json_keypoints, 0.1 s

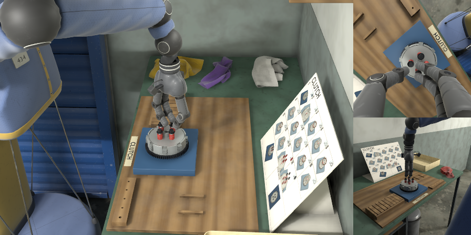R 678 -104 947, 1 0 -100, -85 52 0, 12, tips 0 -18 177, 15 17 178, -15 16 178. Base. Camera 1049 -1318 1805, -23 80 -56, 96 26 -3
{"arm": {"points": [677.3, -104.3, 1067.5, 691.7, -112.5, 947.5, 664.2, -95.8, 947.4], "thumb": [0.0, -18.1, 177.0], "index": [15.2, 16.7, 178.5], "middle": [-15.2, 16.4, 178.0]}, "base": [0.0, 0.0, 0.000]}

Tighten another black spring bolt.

{"arm": {"points": [676.5, -96.4, 1068.2, 693.0, -97.5, 948.2, 660.9, -94.2, 948.2], "thumb": [0.0, -18.0, 177.0], "index": [15.2, 16.4, 178.6], "middle": [-15.2, 17.1, 178.0]}}
